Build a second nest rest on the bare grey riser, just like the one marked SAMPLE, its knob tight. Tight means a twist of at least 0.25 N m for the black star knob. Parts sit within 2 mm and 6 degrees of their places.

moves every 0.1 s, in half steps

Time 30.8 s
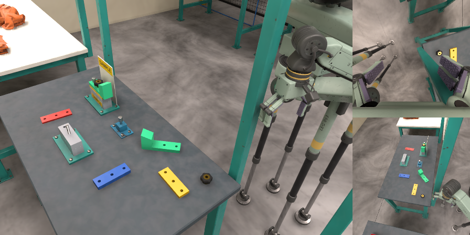C539 R587635413499600497406498466120e669612418

hold
Re495510491
Re490522480
hold
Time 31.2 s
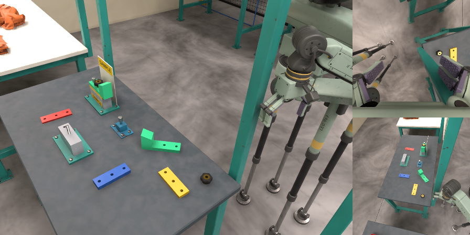C539 R587635413498600497406498466120e668615416

Re495510491
hold
hold
hold
B498496504
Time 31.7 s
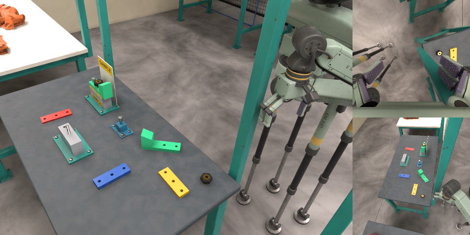C539 R587635413499600497406498466120e668616415

B494490512
B490481521
B486474529
B483468535
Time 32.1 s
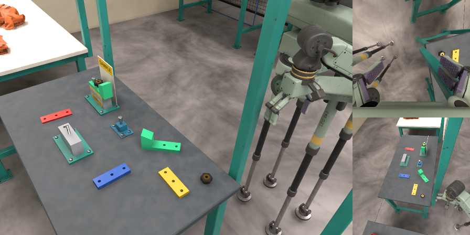C539 R593635417499600497408498461120e673616424

B481464539
B480461543
B481461543
B481463541
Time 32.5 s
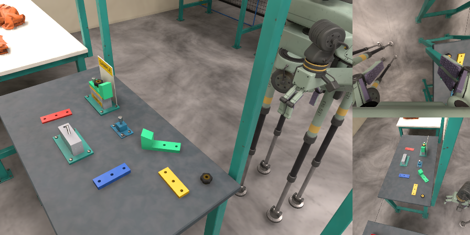C539 R605635427499600497414498450120e684616443

B482466538
B484470534
B488477526
B492484518
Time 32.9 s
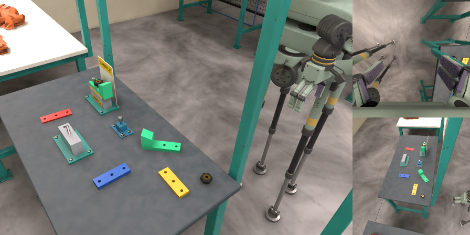C539 R614635436499600497419498441120e691616460

B496492509
B499497502
B501498500
B502495500
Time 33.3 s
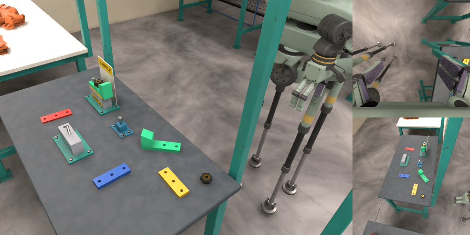C539 R615635437499600497420498440120e691616463

B503490501
B503487501
B504484502
B505481502
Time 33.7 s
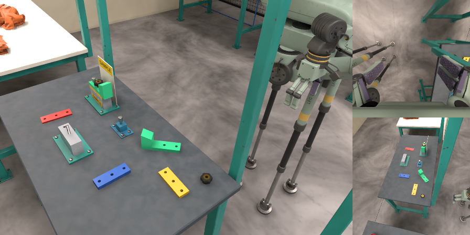C539 R611635439500600497420498440120e687616465

B506478502
B507476502
B508474502
B508471502
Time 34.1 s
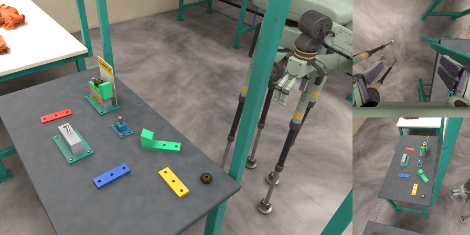C539 R602635445499600497421498439120e678616471

B509468502
B509466503
B510464503
B511463503
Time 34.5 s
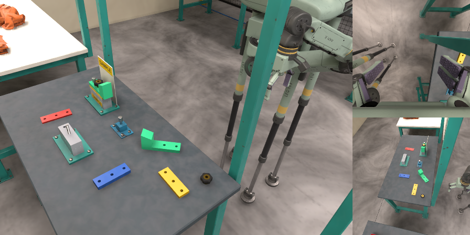C539 R590635452500600497421498438120e666616479

B511461503
B512459504
B512458504
B512457503
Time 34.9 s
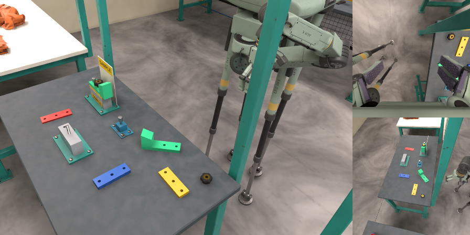C539 R575635461500600497422498438120e651616489

B512456503
B513455504
B513455504
B513455504
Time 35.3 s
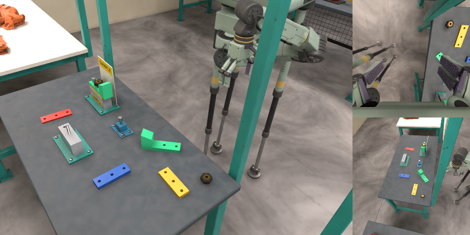C539 R559635470500600497423498437120e635616499

B513454504
B512455503
B512455503
B512457504
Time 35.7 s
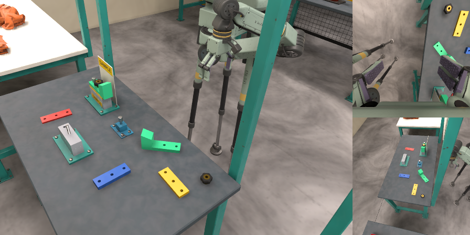C539 R542635480500600497423498436120e617616509

B513458504
B512459503
B511460503
B511461503
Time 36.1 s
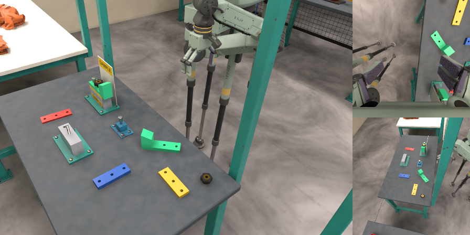C539 R527635488500600497424498435120e602616518

B511462503
B510464503
B509467503
B509469503
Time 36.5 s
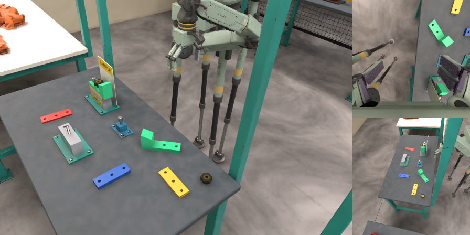C539 R513635495500600497425498434120e588616526

B508471503
B508473502
B507477502
B506479502
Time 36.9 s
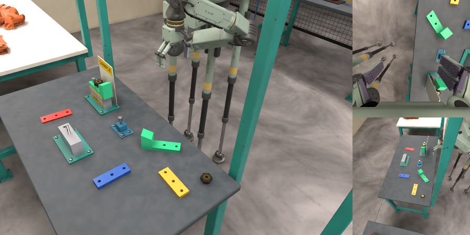C539 R503635501500600497425498434120e578616532

B505482501
B504485501
B503488501
B503491501
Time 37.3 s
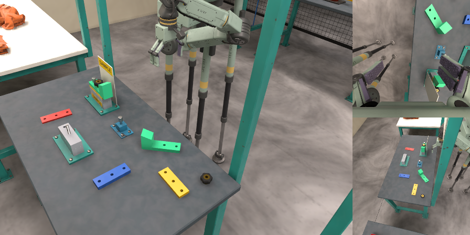C539 R497635504500600497425498434120e572616535

B502494500
hold
hold
hold
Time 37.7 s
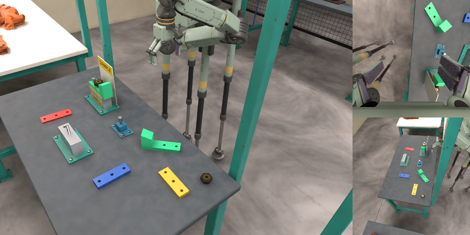C539 R496635504500600497425498434120e570616536

hold
hold
R474498483492500502460e490478501
R447496464483502507460
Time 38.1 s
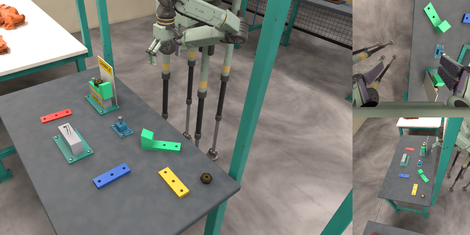C539 R494635503499600495425496434120e570614536

R425496448476502510460
R414496437472502511460e459488456
R409498430469502509460e452496446
R411502423469502509462e453500450
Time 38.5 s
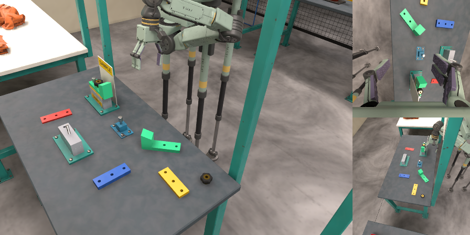C539 R477634490493597476425479437093e561611527

R426512414471502509500e460504458
R444518406477502507500
R461528399480504504500
R477534396484504501500
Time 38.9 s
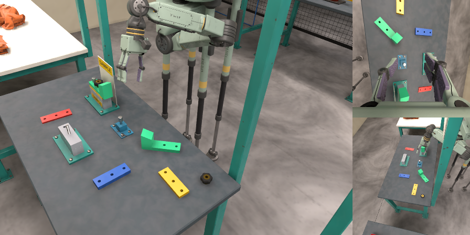C539 R464638470489591461425466443064e553612519

R491542394487502498500
R504546396490502495500
R516550401491502492500
R529558403495500489500
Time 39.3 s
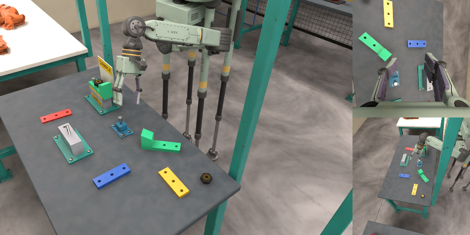C539 R464648447492589455423466447064e548617513

R541564414496498487500
R550568424497498484500
R557570434499498482500
R566574442502498479500
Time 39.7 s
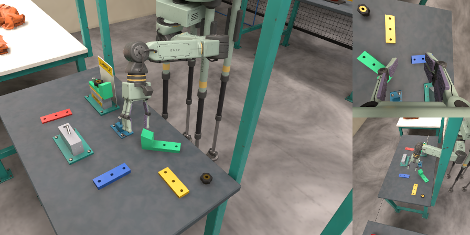C539 R475662431503589454420475446064e547622509

R572576449504496478500
R574576454503496476500
R574574456503496476500
R573570459503496476500
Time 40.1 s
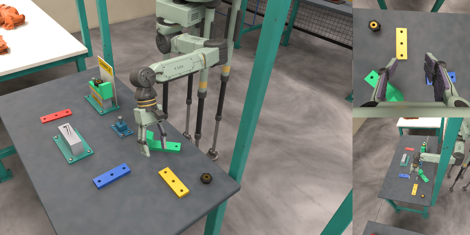C539 R490678420519589458418490443064e546627507

R563560466502496480500
R545544476502498485500
R524522489
R508508498
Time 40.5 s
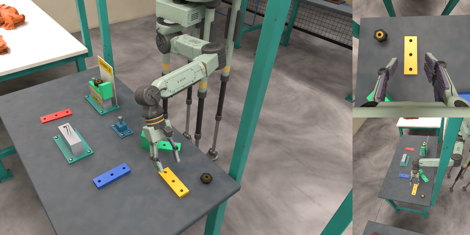C539 R500688415529587460419500442064e544630505

hold
R500500500
hold
hold
R506518492
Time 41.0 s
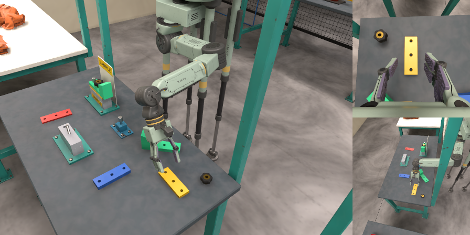C539 R500688415529587459419500442064e544630506

R510534486500498500500
R515546481
R516548478
R513542481
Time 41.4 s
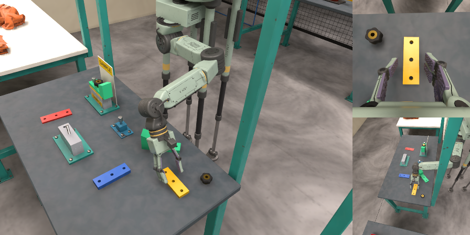C539 R504698411529587460419500441064e544635504

R510532486
R506518492
hold
hold
hold
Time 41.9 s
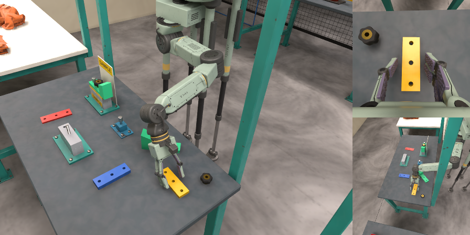C539 R505701409529587460419500441064e543638503

R502498499500500500466
hold
R500500500
hold
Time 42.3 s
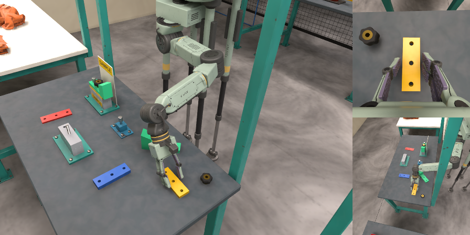C539 R505701409529587460419500441047e543638504

hold
hold
hold
hold
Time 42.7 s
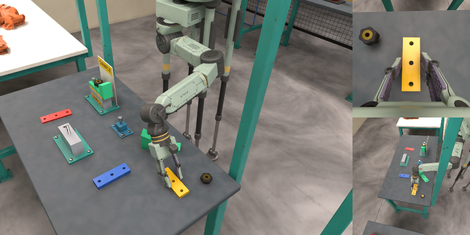C539 R505701409529587460419500441044e543638503

hold
hold
R498474501
R492448502
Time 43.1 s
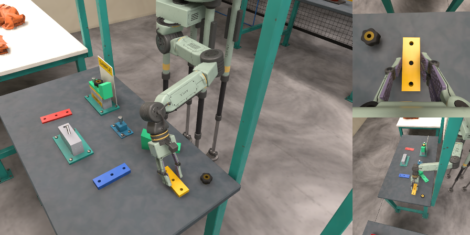C539 R504698409529587460419500441044e543637504

R469428514
R437426528
R411430538
R396436544500498500500
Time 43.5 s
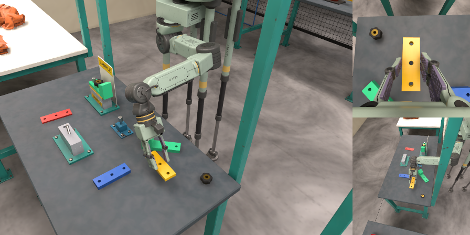C539 R490683415529587459419500441043e539629503

R389448549
R386458552
R382466553
R380472553500498500500
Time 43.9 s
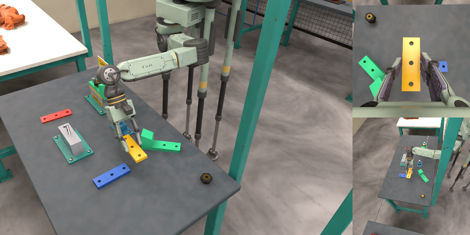C539 R465674427530587460420500440043e525623499

R384478550
R382480551
R382484553
R380486553500498500500
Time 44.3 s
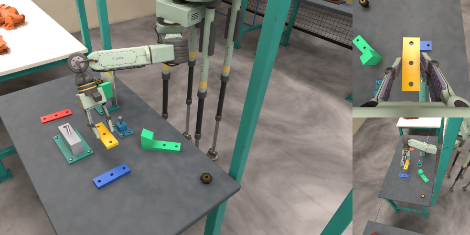C539 R438670438530587460420500440043e506620496

R384490552
R384492550
R382496551e394514509
R389502549
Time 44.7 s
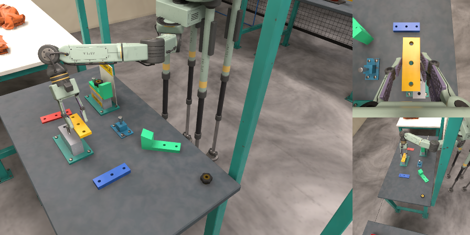C539 R413669449531587461421500439043e483622497

R416504538498500501500
R444502528
R472500513
hold
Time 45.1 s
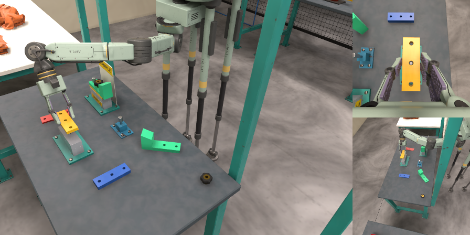C539 R402670454531586460421500439043e471623500

hold
hold
R501500502
R500504500502498499500
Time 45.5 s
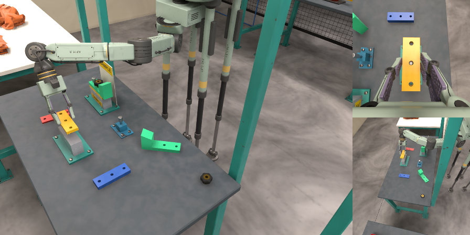C539 R402670454531587460421500439043e471623500

R500508500
R500510500
R500510500499500498500
R500510500
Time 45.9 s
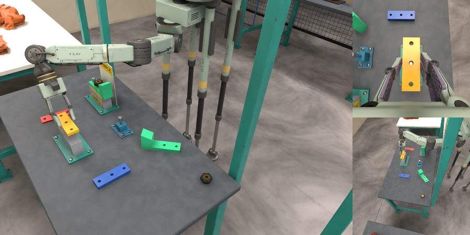C539 R402672453532586461422501438043e470624500

R501510502
R501510502
R500510500
R500510500
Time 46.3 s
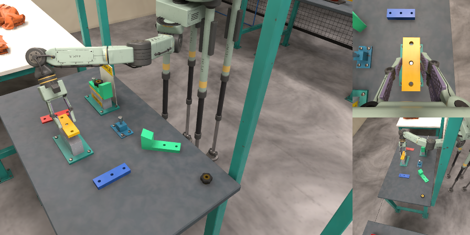C539 R402675454532586461422501438043e470626500

R500508500
R500508500
R500510500
R500510500
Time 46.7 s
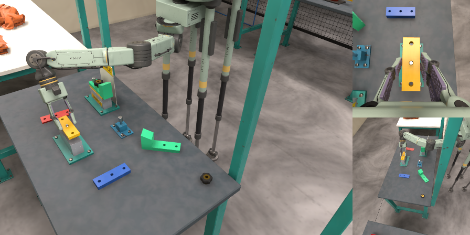C539 R402677454532586461422501438043e470627499

R500510500
R500510500
R500510500
R500510500
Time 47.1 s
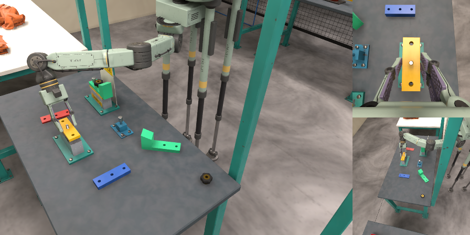C539 R402679454532586461422501438043e470628499

R500510500
R500510500
R500508500
R501508502
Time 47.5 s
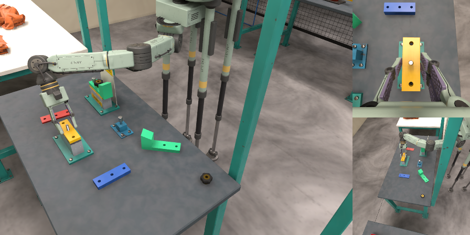C539 R402682453532586461422501438043e470629499

R501510502
R500510500
R500508500
R500504500
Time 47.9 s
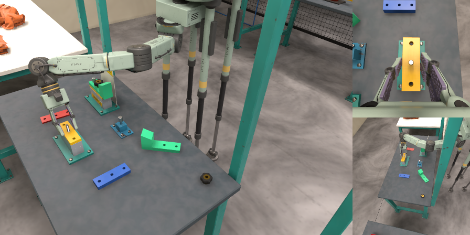C539 R402684454532586461422501438044e471630499

hold
hold
R500502500500500500520
hold
hold
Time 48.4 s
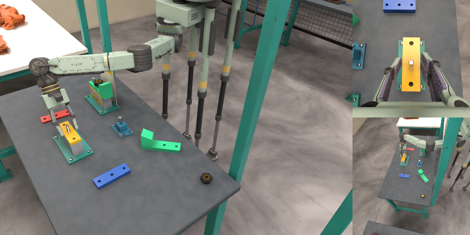C539 R402684454532586461422501438050e471630498

hold
hold
hold
hold
hold
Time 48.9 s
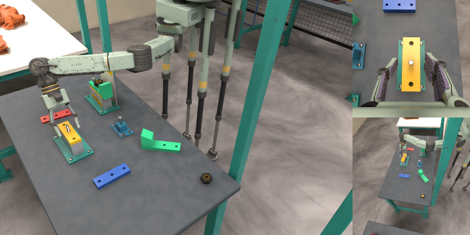C539 R402684454532586461422501438064e471630498

R491474511
R484450522500502500500
R486440521501508504500
R497444509502516508505
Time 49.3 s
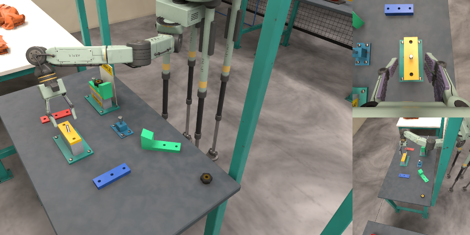C539 R399674457528587460419499442064e470626500

R519458486504528513500
R538472467506540519500
R552484453503548522500
R560492450500552519500
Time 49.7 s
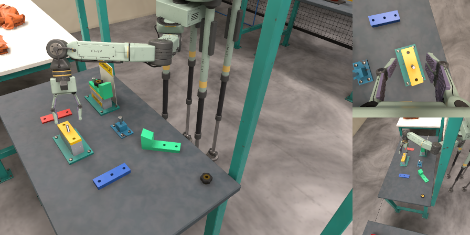C539 R408668450503590457405488469069e491623496

R568498454497556511500
R574500461493558504500
R580502467490558495500
R580504475490554486500
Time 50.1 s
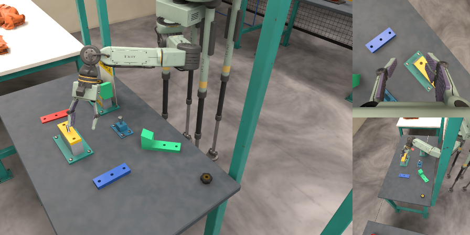C539 R425668442483588455402488513069e518626496

R581504479490554480500
R583506483489554476500
R582506489490552474500
R581508492491550471500
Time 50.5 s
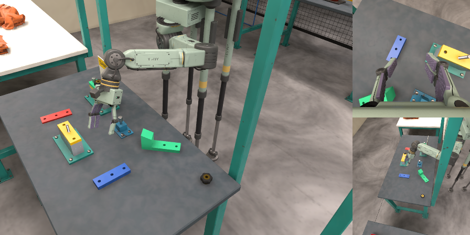C539 R443669439481587455414507550069e535628501

R580508496491550471500
R584510499494552473500
R585512503499554477500
R583514510503556482500
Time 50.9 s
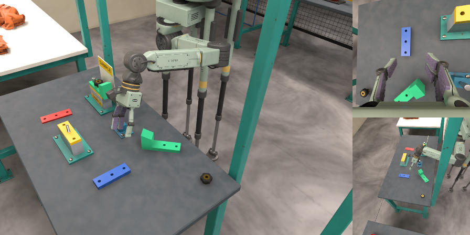C539 R461672440480589460444523579069e549629508

R581516517507556488500e561536536
R579518524513556494500e557546535
R572520530518554505500
R566522536522552512500
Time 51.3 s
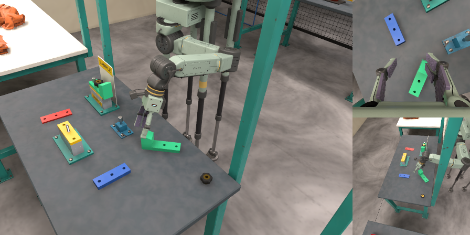C539 R478676446467592480481515597069e561639517

R560522540522550518500
R558520539521546521500
R545516530516534518500
R532512522510524514500
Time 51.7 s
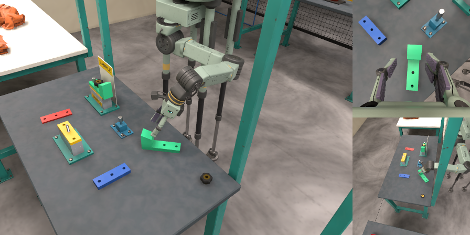C539 R489679453452588503510502600069e568651522

R514506510506514506500
hold
hold
hold
hold
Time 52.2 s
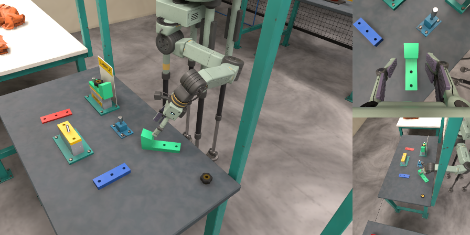C539 R490680454450587507514500599069e568653522

R500502500
hold
hold
hold
R488522502
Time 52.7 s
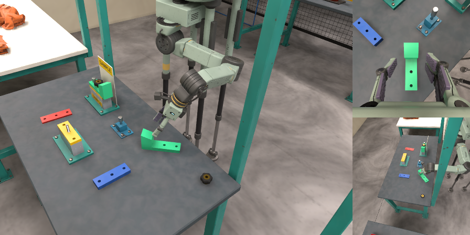C539 R490680454451587507514500599069e568653522

R474546504
R466560504500498500500
R464562505
R468556504
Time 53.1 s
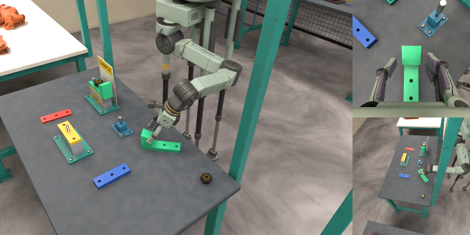C539 R483692455450587506513500599069e566659521

R476544503
R488524502
R496508501
hold
